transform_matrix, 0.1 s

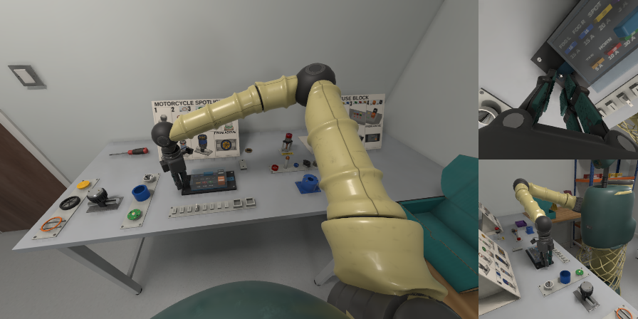R 652 40 33, 1 0 -100, -97 -26 -1, 19. Base. Head -20 39. Camera 131 -30 535, 73 -27 -63, -34 -94 0
matrix: 0.259 -0.966 0.006 0.652 -0.966 -0.259 0.000 0.040 0.002 -0.005 -1.000 0.033; gripper: 0.019
base: 0.000 0.000 0.000
head: -0.350 0.680

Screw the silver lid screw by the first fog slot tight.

matrix: 0.656 -0.755 0.005 0.645 -0.755 -0.656 0.003 0.037 0.001 -0.005 -1.000 0.033; gripper: 0.015
